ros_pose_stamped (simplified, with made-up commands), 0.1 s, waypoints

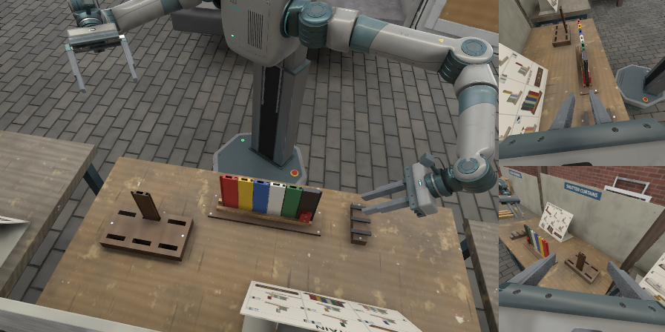R 636 -75 395, 40 79 -46, 90 -43 4, 128. L 385 659 204, 34 -60 -72, -87 -49 0, 35. Base. Camera 947 687 955, -48 -38 -79, -64 77 1
right_pose: {position: {x: 0.6362, y: -0.0750, z: 0.3945}, orientation: {x: -0.718, y: -0.465, z: -0.448, w: 0.261}}
right_gripper: {position: 0.1280}
left_pose: {position: {x: 0.3845, y: 0.6585, z: 0.2037}, orientation: {x: 0.802, y: -0.467, z: 0.322, w: 0.187}}
left_gripper: {position: 0.0351}
base: {forward: 0.0000, left: 0.0000, turn_left: 0.000}

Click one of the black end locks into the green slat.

right_pose: {position: {x: 0.6364, y: -0.0754, z: 0.3944}, orientation: {x: -0.717, y: -0.465, z: -0.448, w: 0.261}}
left_pose: {position: {x: 0.3768, y: 0.6738, z: 0.1668}, orientation: {x: 0.803, y: -0.466, z: 0.322, w: 0.186}}
base: {forward: 0.0004, left: -0.0007, turn_left: 0.000}
